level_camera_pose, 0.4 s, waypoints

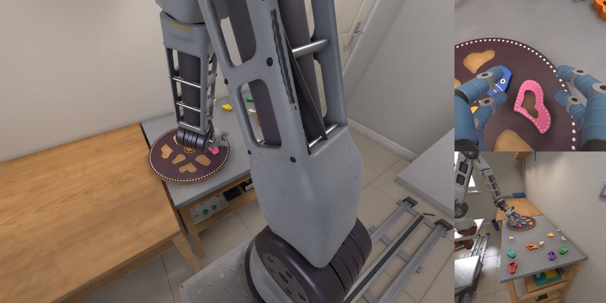R -56 450 516, 10 67 73, 99 3 -16, 67, tips 18 -42 147, 18 41 147, -18 41 147, -18 -41 147. Camera 517, 0 72 70, 100 0 0
R486613379510567573599503484067t500500500i500500500m500500500r500500500

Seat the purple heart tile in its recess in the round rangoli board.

R498607394508571570597512478079t500494500i500507500m500506500r500494500
